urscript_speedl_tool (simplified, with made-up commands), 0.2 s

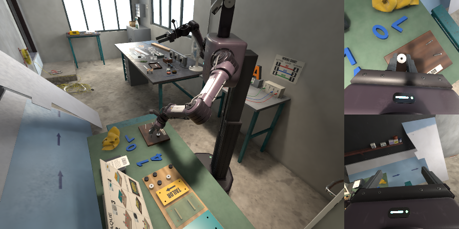R -96 290 1405, -93 30 -21, -22 2 98, 110. L -131 785 935, -57 82 10, 17 0 98, 24. Base. Camera 878, 1 57 82, 100 -2 0

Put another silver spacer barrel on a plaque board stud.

right: speedl(in_tool([0.000, 0.000, 0.000, 0.00, 0.00, 0.00]), a=5)
right: rq_move(0)
left: speedl(in_tool([-0.009, 0.009, 0.026, 0.00, 0.00, 0.00]), a=5)
left: rq_move(222)
set_base([0.000, 0.000, 0.00])
